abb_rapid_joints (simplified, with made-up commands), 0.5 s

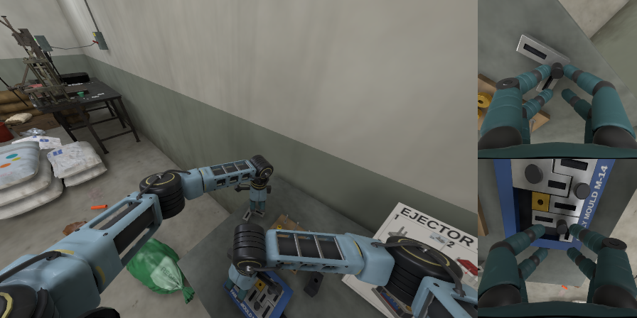R joints 64 12 -91 115 -117 93 122, 281 48 70, 1 4 -100, -95 33 0, 29, tips 19 -23 131, 19 23 131, -19 21 131, -19 -22 131. L joints 71 12 -84 61 -107 82 63, 550 58 42, 0 0 -100, 97 24 0, 13, tips 19 14 132, 19 -15 132, -19 -14 131, -19 14 131. Torso joints 761. Base. Camera 137 23 624, 76 20 -62, 26 -97 0
T_ROB_R: MoveAbsJ [64.0,11.5,-91.5,114.8,-117.3,92.7,121.5], v10, fine, tool0;
T_ROB_R: g_MoveTo 29.3;
T_ROB_R: Set_thumb [18.7,-23.0,131.1];
T_ROB_R: Set_index [18.6,22.5,131.4];
T_ROB_R: Set_middle [-18.6,21.5,131.2];
T_ROB_R: Set_ring [-18.6,-22.0,131.3];
T_ROB_L: MoveAbsJ [70.9,12.3,-84.1,61.1,-107.3,82.3,63.1], v10, fine, tool0;
T_ROB_L: g_MoveTo 12.8;
T_ROB_L: Set_thumb [18.9,13.9,131.8];
T_ROB_L: Set_index [18.6,-15.1,131.7];
T_ROB_L: Set_middle [-18.6,-13.6,131.0];
T_ROB_L: Set_ring [-18.6,13.8,130.8];
Set_torso [761.3];
Set_base [0.0,0.0,0.0];

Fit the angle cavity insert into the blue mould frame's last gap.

T_ROB_R: MoveAbsJ [71.4,30.5,-90.9,130.6,-128.2,91.6,118.1], v200, fine, tool0;
T_ROB_R: g_MoveTo 70.2;
T_ROB_R: Set_thumb [18.7,-43.0,131.1];
T_ROB_R: Set_index [18.6,43.5,131.4];
T_ROB_R: Set_middle [-18.6,43.5,131.2];
T_ROB_R: Set_ring [-18.6,-43.0,131.3];
T_ROB_L: MoveAbsJ [70.7,12.4,-84.2,61.4,-107.4,82.2,63.3], v10, fine, tool0;
T_ROB_L: g_MoveTo 13.6;
T_ROB_L: Set_thumb [18.1,14.2,131.4];
T_ROB_L: Set_index [18.6,-15.2,130.4];
T_ROB_L: Set_middle [-18.6,-4.4,131.1];
T_ROB_L: Set_ring [-18.6,5.1,130.9];
Set_base [-0.2,0.0,0.0];
